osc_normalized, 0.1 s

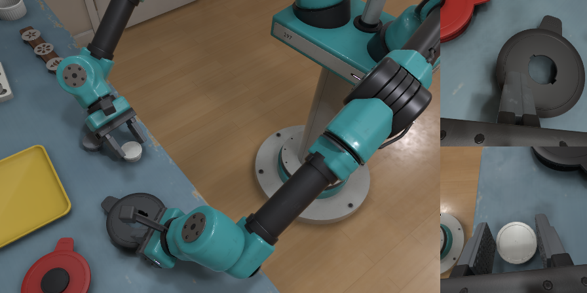R 796 -99 43, -2 77 -64, 100 4 0, 50. L 910 103 46, 33 -69 -64, -91 -42 -1, 0. Camera 1007 422 733, -42 -44 -80, -73 68 1

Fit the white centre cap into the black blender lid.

[0.000, 0.000, 0.000, 0.000, 0.000, 0.000, 0.16, 0.000, 0.000, 0.000, 0.000, 0.000, 0.000, 0.99]
